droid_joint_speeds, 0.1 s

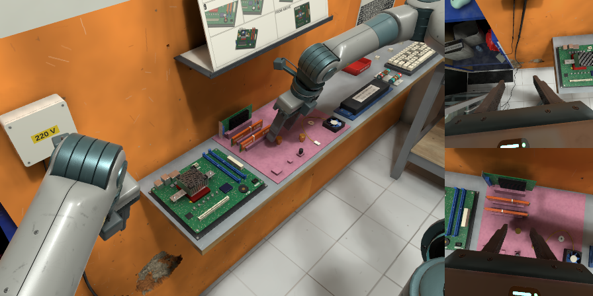R joints 90 39 -96 121 -112 83 84, 593 -154 902, 33 0 -94, 0 -100 0, 62. L joints 90 75 -78 127 -100 87 56, 539 412 1009, 37 2 -93, 8 -100 1, 79. Torso joints 666. Base. Camera 122 486 1533, 56 -50 -66, -68 -73 -2

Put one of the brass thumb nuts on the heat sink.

[-0.07, -0.02, -0.03, 0.01, -0.09, -0.02, 0.04, 0.76, 0.00, 0.00, 0.00, 0.00, 0.00, 0.00, 0.00, 0.38, 0.000, 0.000, 0.000, 0.00]
